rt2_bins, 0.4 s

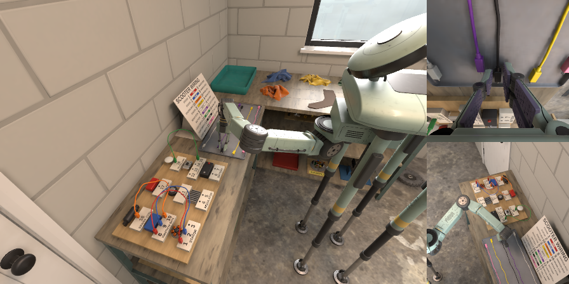R 717 -32 30, 0 34 -94, -100 0 0, 19. Base. Camera 439 808 812, 28 -71 -64, -94 -33 -5

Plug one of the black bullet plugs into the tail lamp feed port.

0 128 128 128 128 128 128 239 128 128 128
